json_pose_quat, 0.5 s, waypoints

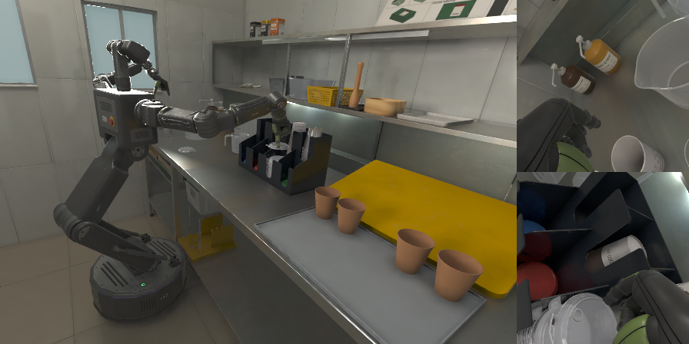R 421 -632 193, 7 -14 -99, 86 51 -1, 52, tips 15 1 125, 15 92 125, 6 44 66, -10 42 59, -22 41 53. L 487 450 297, 3 17 -99, -100 9 -1, 69, tips 15 12 123, 15 -101 125, 6 -43 74, -9 -41 66, -21 -39 59. Base. Camera -589 -1341 512, 72 59 -36, 65 -76 6
{"right": {"position": [0.421, -0.632, 0.193], "rotation": [0.068, 0.495, 0.865, -0.044], "gripper": 0.052, "thumb": [0.015, 0.001, 0.125], "index": [0.015, 0.092, 0.125], "middle": [0.006, 0.044, 0.066], "ring": [-0.010, 0.042, 0.059], "little": [-0.022, 0.041, 0.053]}, "left": {"position": [0.487, 0.450, 0.297], "rotation": [0.067, -0.672, 0.736, 0.054], "gripper": 0.069, "thumb": [0.015, 0.012, 0.123], "index": [0.015, -0.101, 0.125], "middle": [0.006, -0.043, 0.074], "ring": [-0.009, -0.041, 0.066], "little": [-0.021, -0.039, 0.059]}, "base": [0.000, 0.000, 0.000]}

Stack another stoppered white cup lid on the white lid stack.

{"right": {"position": [0.427, -0.634, 0.146], "rotation": [0.070, 0.488, 0.869, -0.040], "gripper": 0.037, "thumb": [0.016, 0.008, 0.124], "index": [0.016, 0.086, 0.125], "ring": [-0.011, 0.042, 0.059], "little": [-0.021, 0.040, 0.054]}, "left": {"rotation": [0.066, -0.672, 0.736, 0.054], "thumb": [0.015, 0.012, 0.124], "index": [0.015, -0.105, 0.124], "middle": [0.006, -0.044, 0.074], "ring": [-0.009, -0.040, 0.065]}}
